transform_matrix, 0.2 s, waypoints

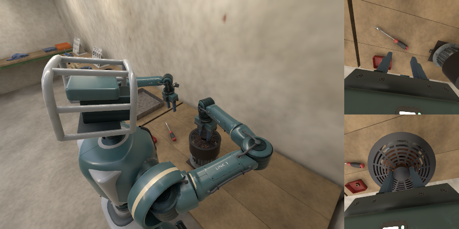R 446 -40 240, 0 1 -100, 0 -100 -1, 41. L 477 276 257, 1 -1 -100, 0 -100 1, 50. Base. Camera -29 -423 869, 46 64 -61, 76 -64 -10
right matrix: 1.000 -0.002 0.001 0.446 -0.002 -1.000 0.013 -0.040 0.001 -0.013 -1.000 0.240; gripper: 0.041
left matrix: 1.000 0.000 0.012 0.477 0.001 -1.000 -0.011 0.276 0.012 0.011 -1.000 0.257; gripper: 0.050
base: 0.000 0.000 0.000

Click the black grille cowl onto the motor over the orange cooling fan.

right matrix: 1.000 -0.002 -0.001 0.446 -0.002 -1.000 0.013 -0.040 -0.001 -0.013 -1.000 0.236; gripper: 0.031
left matrix: 1.000 0.000 0.013 0.477 0.001 -1.000 -0.011 0.276 0.013 0.011 -1.000 0.257
